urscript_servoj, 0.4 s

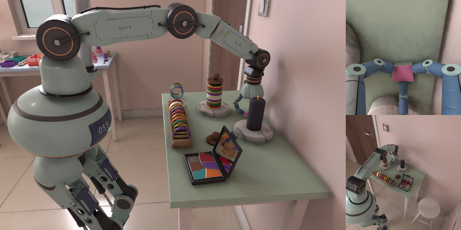R joints -27 73 43 -4 58 46, 589 315 6, 0 0 -100, 96 -29 0, 37, tips 0 -28 133, 23 14 132, -22 12 132. Torso joints 287. Base. Camera 480 -665 494, -20 86 -46, 98 22 -2
servoj([-0.4686, 1.2711, 0.7437, -0.0627, 1.0199, 0.7965])
rq_move(189)
set_thumb([0.000, -0.028, 0.133])
set_index([0.023, 0.014, 0.132])
set_middle([-0.022, 0.012, 0.132])
set_torso([0.287])
set_base([0.000, 0.000, 0.0000])

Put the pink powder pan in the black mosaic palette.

servoj([-0.4712, 1.2280, 0.7826, -0.0627, 1.0237, 0.7988])
rq_move(216)
set_thumb([0.000, -0.025, 0.132])
set_index([0.020, 0.011, 0.131])
set_middle([-0.019, 0.011, 0.132])
set_base([0.000, 0.000, 0.0001])
